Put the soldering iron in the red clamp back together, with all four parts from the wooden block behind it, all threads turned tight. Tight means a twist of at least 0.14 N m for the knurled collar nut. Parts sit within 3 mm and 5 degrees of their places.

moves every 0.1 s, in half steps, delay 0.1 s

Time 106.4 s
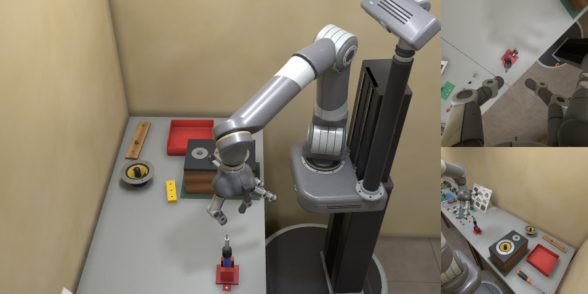C542 R502765480500600500582500558043t500466676i530624657m500532678r470622659e572674546

hold
hold
hold
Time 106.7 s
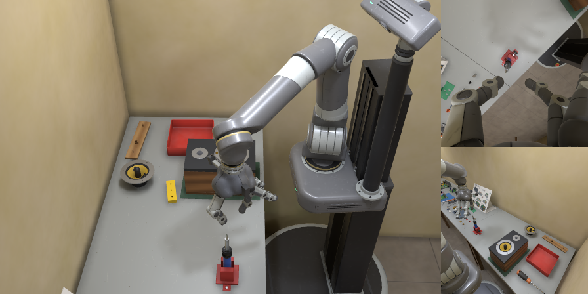C542 R502765480500600500582500558043t500466676i530624657m500532678r470622659e572674546

done
